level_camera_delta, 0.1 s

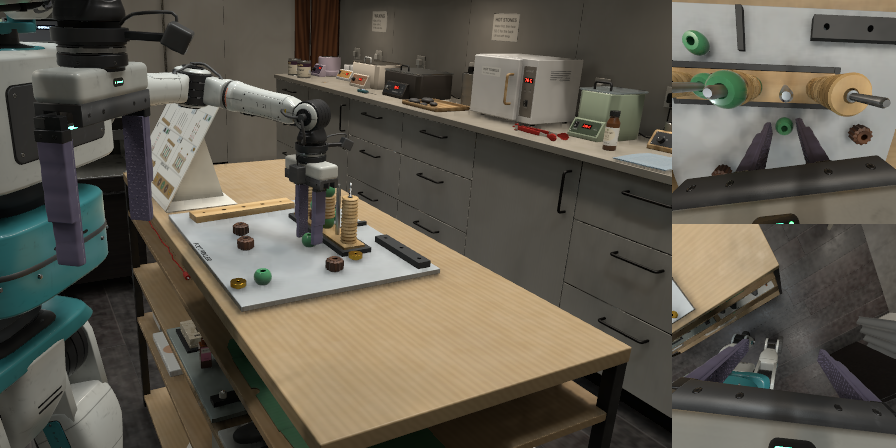R -231 219 607, 0 100 0, -18 0 -98, 128. L -45 455 1252, -1 100 0, 61 0 -79, 44. Base. Camera 493, 1 32 95, 100 -3 0

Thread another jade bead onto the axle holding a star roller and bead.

R500500500 L500506499500500499500 B500500500
